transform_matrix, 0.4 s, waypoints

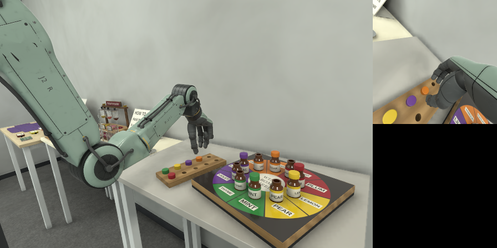R 509 374 82, 0 0 -100, 65 76 0, 48, tips 20 22 148, 31 89 150, 8 89 150, -13 49 80. Base. Camera 307 -401 384, 19 95 -24, 97 -22 -8
matrix: -0.758 0.652 0.002 0.509 0.652 0.758 -0.004 0.374 -0.004 -0.001 -1.000 0.082; gripper: 0.048; thumb: 0.020 0.022 0.148; index: 0.031 0.089 0.150; middle: 0.008 0.089 0.150; ring: -0.013 0.049 0.080
base: 0.000 0.000 0.000

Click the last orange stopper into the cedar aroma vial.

matrix: -0.762 0.648 -0.006 0.503 0.648 0.762 0.000 0.380 0.005 -0.004 -1.000 0.060; thumb: 0.019 0.022 0.148; index: 0.030 0.089 0.150
